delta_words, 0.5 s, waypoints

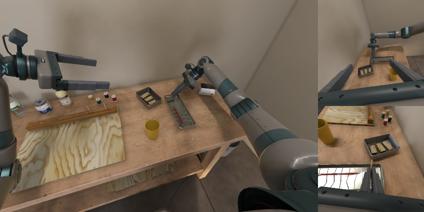R 95 576 663, -63 77 -8, -13 0 99, 4. L -216 267 421, 72 44 54, 54 14 -83, 128. Camera 648, 0 72 70, 100 0 0

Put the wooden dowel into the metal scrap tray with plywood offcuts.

R left 124 up 11 away 10 cw 35 close 4 L right 0
